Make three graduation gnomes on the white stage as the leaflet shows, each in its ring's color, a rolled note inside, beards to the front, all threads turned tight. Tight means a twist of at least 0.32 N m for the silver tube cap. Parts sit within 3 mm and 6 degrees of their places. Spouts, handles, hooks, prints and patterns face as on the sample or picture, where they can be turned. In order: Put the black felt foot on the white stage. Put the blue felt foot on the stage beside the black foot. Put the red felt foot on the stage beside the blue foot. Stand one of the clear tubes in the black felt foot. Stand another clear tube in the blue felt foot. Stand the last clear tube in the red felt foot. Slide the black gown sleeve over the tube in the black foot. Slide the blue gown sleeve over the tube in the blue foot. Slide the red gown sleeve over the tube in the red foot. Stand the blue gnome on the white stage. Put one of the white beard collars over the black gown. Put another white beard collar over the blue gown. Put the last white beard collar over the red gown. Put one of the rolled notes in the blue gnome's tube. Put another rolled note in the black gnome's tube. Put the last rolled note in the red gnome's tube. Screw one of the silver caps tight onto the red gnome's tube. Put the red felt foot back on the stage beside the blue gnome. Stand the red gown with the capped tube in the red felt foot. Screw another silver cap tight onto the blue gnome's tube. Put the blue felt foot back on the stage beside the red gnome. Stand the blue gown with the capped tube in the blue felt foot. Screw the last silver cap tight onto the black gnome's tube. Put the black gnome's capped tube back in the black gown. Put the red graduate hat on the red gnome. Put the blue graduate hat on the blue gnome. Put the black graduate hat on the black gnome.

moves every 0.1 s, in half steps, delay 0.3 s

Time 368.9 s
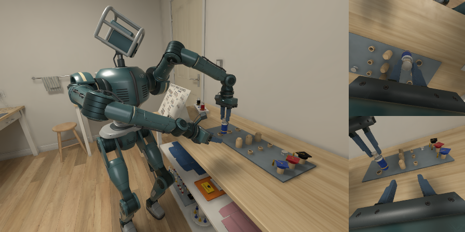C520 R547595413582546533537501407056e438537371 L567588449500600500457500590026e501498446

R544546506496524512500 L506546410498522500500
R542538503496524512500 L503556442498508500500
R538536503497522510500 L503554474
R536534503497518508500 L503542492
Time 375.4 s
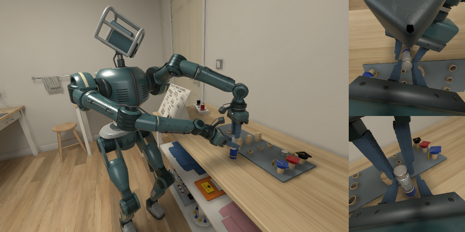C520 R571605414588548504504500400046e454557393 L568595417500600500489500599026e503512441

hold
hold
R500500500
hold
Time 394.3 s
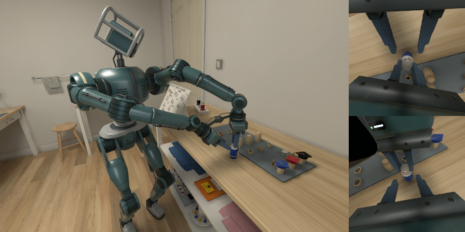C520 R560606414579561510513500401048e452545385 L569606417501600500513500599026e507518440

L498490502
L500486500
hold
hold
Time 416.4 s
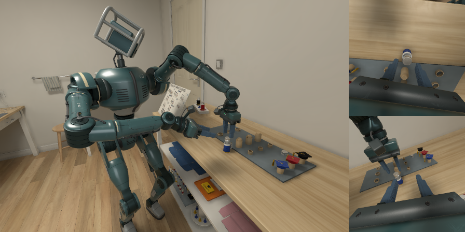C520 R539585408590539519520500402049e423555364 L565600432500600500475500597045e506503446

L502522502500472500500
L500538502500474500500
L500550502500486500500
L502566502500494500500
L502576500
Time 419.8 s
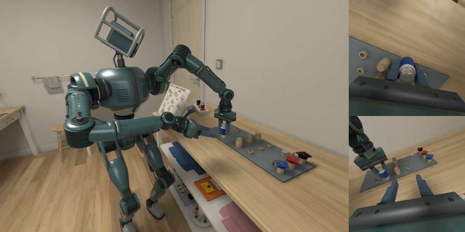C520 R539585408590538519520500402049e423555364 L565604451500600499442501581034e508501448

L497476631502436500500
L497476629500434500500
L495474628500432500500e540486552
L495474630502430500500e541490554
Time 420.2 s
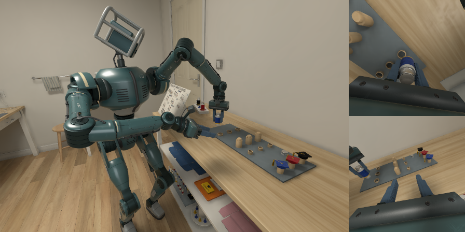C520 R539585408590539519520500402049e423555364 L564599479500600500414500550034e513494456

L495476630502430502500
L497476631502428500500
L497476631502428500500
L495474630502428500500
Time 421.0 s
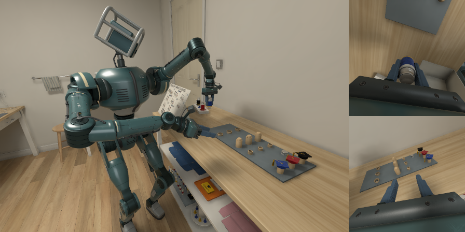C520 R539585408590539519520500402049e423555364 L563588535500600500413500451034e532493480

L495480628501434492500
L495486630501436490500
L493494632501438490500
L493506632502442488500
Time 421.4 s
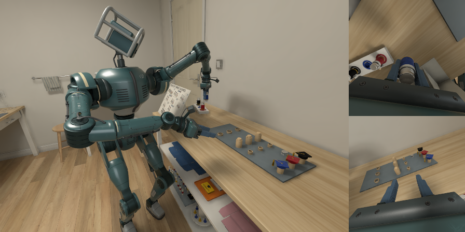C520 R539585408590539519520500402049e423555364 L562582563501600500450501413034e541497498

L494520628500446486500e498538609
L495544618500450488500e490544608
L497568602500454488500
L497584572500468488500
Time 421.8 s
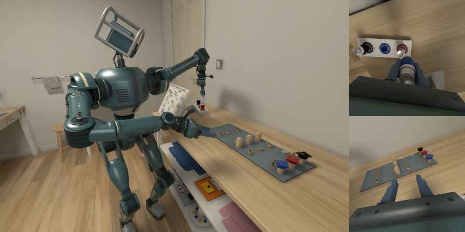C520 R539585408590539519520500402049e423555364 L561581591508600502494503400034e544504520

L499588542501482490500
L500572518503494492500
L501552504
L502528500500500498500
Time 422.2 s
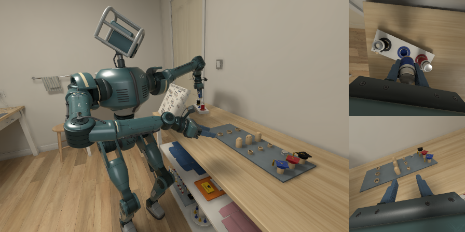C520 R539585408590539519520500402049e423555364 L559594613515599504526500404034e542515540

hold
hold
L500498498
hold
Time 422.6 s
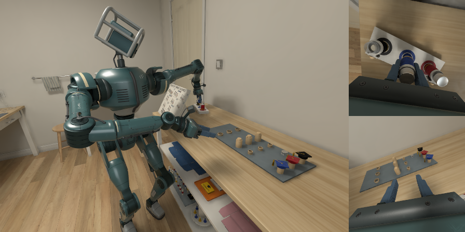C520 R539585408590539519520500402049e423555364 L560606615519598506529500404034e541520545

hold
hold
L502506496
L503512494
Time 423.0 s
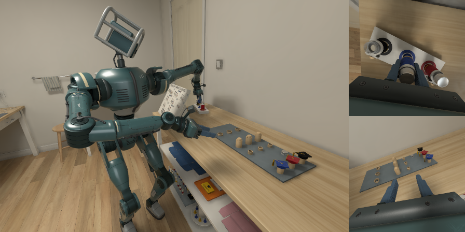C520 R539585408590539519520500402049e423555364 L560605615519598506529500404034e541520545

L502516496
L500514498
L500510500
L498508500
L496506499
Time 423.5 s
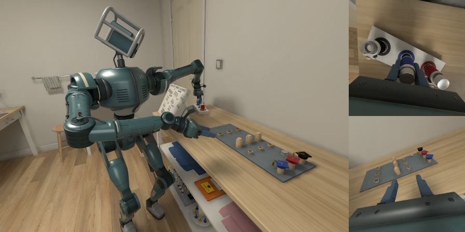C520 R539585408590539519520500402049e423556364 L560608615519598506529500404034e541520545

L494504497
L498504498497500508500
L502502500496500514500
L504504502496500518500
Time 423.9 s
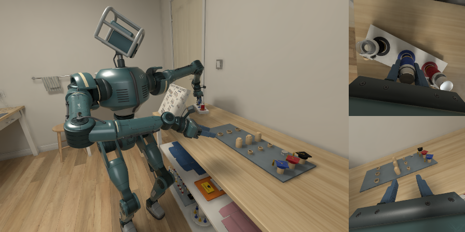C520 R539585408590539519520500402049e423556364 L560609615519598506529500404034e541521546

L504504501494500515500
L504502501494500513500
L502502502496500512500
L502504502499500510500
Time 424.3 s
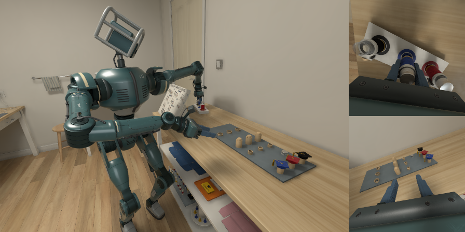C520 R539585408590539519520500402049e423555364 L560610614511599504529500404034e541523547

L502504502499500508500
hold
hold
hold
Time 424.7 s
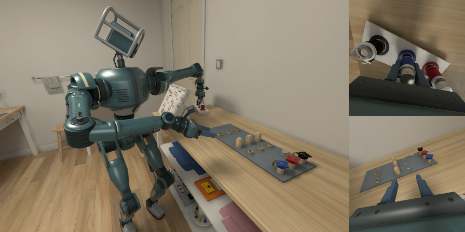C520 R539585408590539519520500402049e423555364 L560611615502600501529500404034e540526549

L502504500
L502510500
L500512500
L500510498
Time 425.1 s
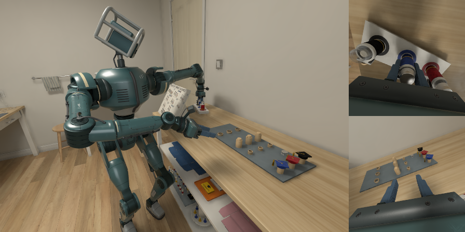C520 R539585408590539519520500402049e423555364 L560611615500600500529500404034e540527549

hold
L500502500500500500510
hold
hold
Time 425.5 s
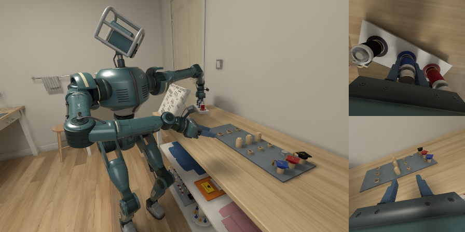C520 R539585408590539519520500402049e423555364 L561613615500600500529500404034e540528550

hold
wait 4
L500488500
L500472500
L500454500
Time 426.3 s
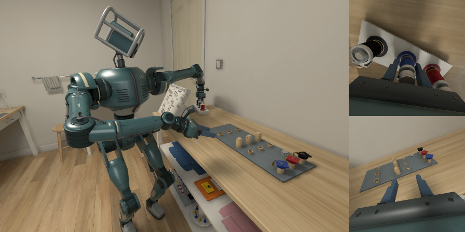C520 R539585408590539519520500402049e423556364 L561614615500600500529500404044e539528550

L500444500
L500438500
L502438500e502474488
L500450500e501480492
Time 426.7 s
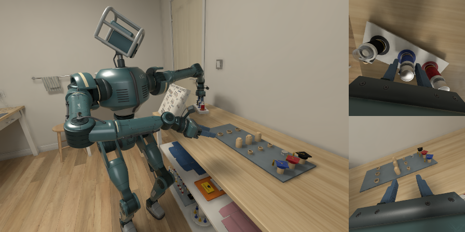C520 R539585408590539519520500402049e423556364 L561608615500600500529501404044e540526548

L500466500
L500484500
hold
hold
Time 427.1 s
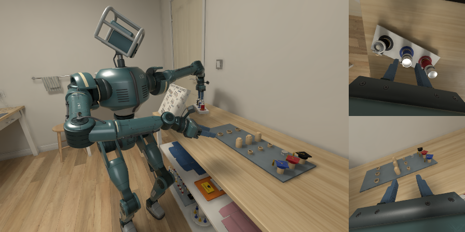C520 R539585408590539519520500402049e423555364 L561596615500600500529500404044e541522545

hold
B503499500
B512496500
B525491500
B539486500
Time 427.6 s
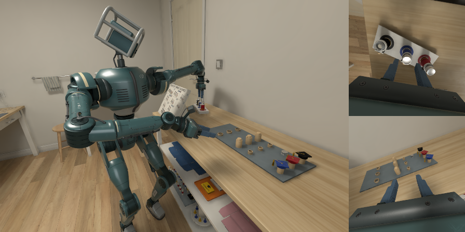C520 R539585408590539519520500402049e423555364 L561594615500600500529500404044e541521545

B549482500
L500498498500500500500 B555480501
B558479501
B557479500
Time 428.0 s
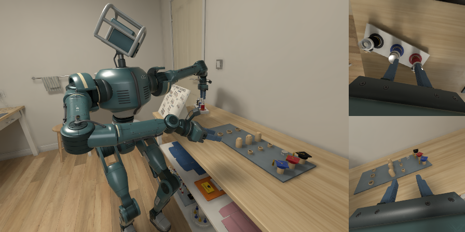C520 R544584396590539519520500402049e427556355 L566594603500600500529500404044e545521535

B553480500
B546483500
B536487501
B523491500
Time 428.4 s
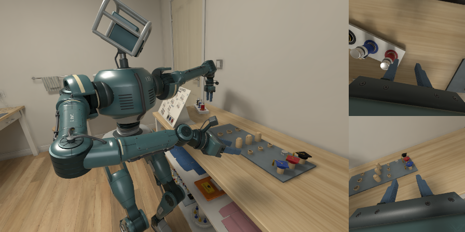C520 R554585372590539519520500402049e437555331 L575594579500600500530500404044e555521512

B510496500
hold
hold
hold
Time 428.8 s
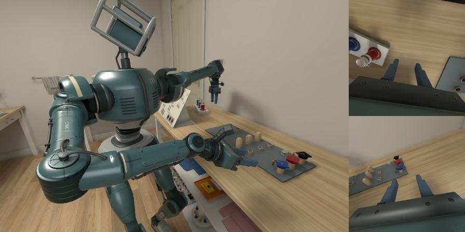C520 R559585358590539519521500402049e444555315 L581593565500600500530500404044e561521496

hold
hold
hold
L503482492500500500497
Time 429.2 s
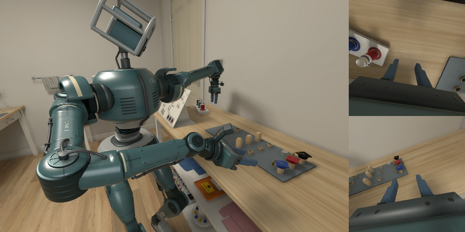C520 R559585359590539519520500402049e444555314 L580594566500600500530500404044e561521496

L509464477
L519464444500498500500
L530478411500494500500
L539494390500492500500
L542506382500492502500
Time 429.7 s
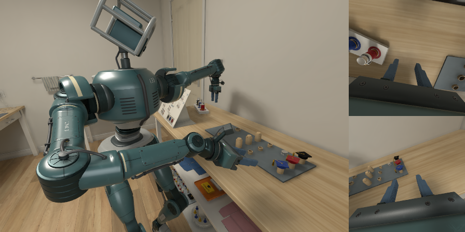C520 R559585359590539519520500402049e444555314 L581590564500600500530500404044e562519493

L542514380498490502500e511478405
L542516380498490500500e504482408
L542516380500490500500e500490407
L542516380500488500500
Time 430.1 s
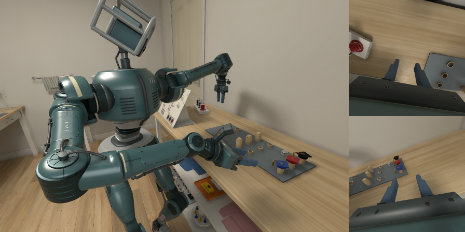C520 R559585358590539519520500402049e444555314 L589588542500600501534501406041e567513473

L542516380500488500500
L542516380498488500500
L544514381498488500500e486508422
L544516381498488500500e483510427
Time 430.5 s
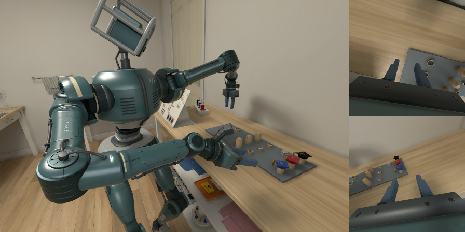C520 R559585358590539519520500402049e444556314 L598591516500600501542501409041e567510453

L544516381500488500500e481516429
L542516382500488500500e480520435
L542514380500488500500e480522441
L542516380498488500500e481528447
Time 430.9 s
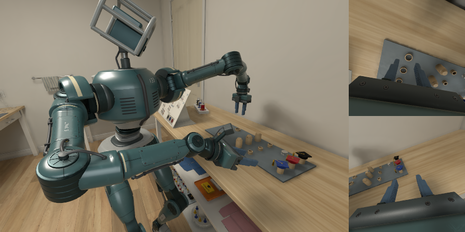C520 R559585358590539519520500402049e444555314 L607595490500600500550500413041e565512435

L542516380498488500500e482530453
L542516380500488500500e485530462
L544516381500488500500e488532470
L544518381500490500500e493536479
